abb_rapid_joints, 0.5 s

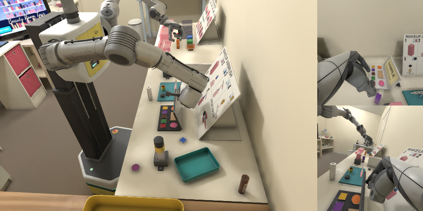R joints 104 34 -132 74 -149 -61 -99, 569 -31 111, -40 35 -85, 5 93 36, 0, tips 22 47 87, 19 53 135, 6 47 80, -11 43 72. L joints 74 123 -101 125 -85 12 -129, 452 420 199, 24 -53 -82, -91 -42 0, 16, tips 16 -28 122, 18 -73 123, 7 -47 80, -11 -44 71. Torso joints 689. Base. Camera 803 -876 778, -30 71 -64, 95 30 -10
T_ROB_R: MoveAbsJ [103.6,34.0,-132.2,73.9,-148.9,-61.0,-99.3], vmax, fine, tool0;
T_ROB_R: g_MoveTo 0.0;
T_ROB_R: Set_thumb [22.5,47.5,86.7];
T_ROB_R: Set_index [18.8,52.6,134.8];
T_ROB_R: Set_middle [6.5,47.2,80.3];
T_ROB_R: Set_ring [-11.0,43.5,71.8];
T_ROB_L: MoveAbsJ [74.1,122.5,-101.0,124.5,-84.6,11.6,-129.4], vmax, fine, tool0;
T_ROB_L: g_MoveTo 15.7;
T_ROB_L: Set_thumb [16.0,-28.1,122.5];
T_ROB_L: Set_index [17.6,-73.1,123.3];
T_ROB_L: Set_middle [7.1,-46.8,80.3];
T_ROB_L: Set_ring [-10.8,-43.9,71.2];
Set_torso [689.2];
Set_base [0.0,0.0,0.0];

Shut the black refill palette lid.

T_ROB_R: MoveAbsJ [97.5,39.2,-130.8,84.4,-145.7,-57.0,-113.2], vmax, fine, tool0;
T_ROB_R: Set_thumb [22.9,48.1,87.1];
T_ROB_R: Set_index [18.7,52.6,135.2];
T_ROB_R: Set_middle [6.4,46.9,80.5];
T_ROB_R: Set_ring [-10.7,43.3,72.4];
T_ROB_L: MoveAbsJ [74.1,122.5,-101.0,124.5,-84.6,11.6,-129.3], vmax, fine, tool0;
T_ROB_L: g_MoveTo 16.1;
T_ROB_L: Set_thumb [15.6,-27.5,122.1];
T_ROB_L: Set_index [17.2,-72.4,123.3];
T_ROB_L: Set_middle [7.1,-46.9,80.0];
T_ROB_L: Set_ring [-10.8,-43.8,70.7];
Set_base [0.0,0.1,0.0];
